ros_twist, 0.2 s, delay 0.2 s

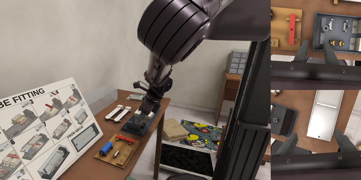R 334 -291 153, 41 11 -91, 26 -97 0, 84. L 353 112 85, 40 -5 -91, -13 -99 0, 34. Base. Camera 214 703 454, 25 -90 -35, -96 -28 2

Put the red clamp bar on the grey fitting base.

right_twist: {linear: {x: 0.000, y: 0.002, z: 0.000}, angular: {x: 0.00, y: 0.00, z: 0.00}}
right_gripper: {position: 0.084}
left_twist: {linear: {x: 0.045, y: 0.128, z: -0.037}, angular: {x: 0.00, y: 0.00, z: 0.00}}
left_gripper: {position: 0.034}
cmd_vel: {linear: {x: 0.000, y: 0.000}, angular: {z: 0.00}}
